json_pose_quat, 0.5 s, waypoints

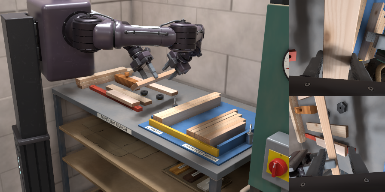R 531 51 190, -17 68 -71, 17 -69 -70, 43. L 472 98 158, 24 -61 -75, 28 -70 66, 49. Base. Camera -282 -1319 685, 42 83 -36, 89 -45 -1
{"right": {"position": [0.531, 0.051, 0.190], "rotation": [0.375, -0.919, -0.112, 0.047], "gripper": 0.043}, "left": {"position": [0.472, 0.098, 0.158], "rotation": [0.345, 0.920, 0.176, 0.064], "gripper": 0.049}, "base": [0.000, 0.000, 0.000]}

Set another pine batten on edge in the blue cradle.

{"right": {"position": [0.527, 0.068, 0.175], "rotation": [0.380, -0.917, -0.113, 0.046]}, "left": {"position": [0.488, 0.082, 0.162], "rotation": [0.381, 0.916, 0.113, 0.048], "gripper": 0.040}}
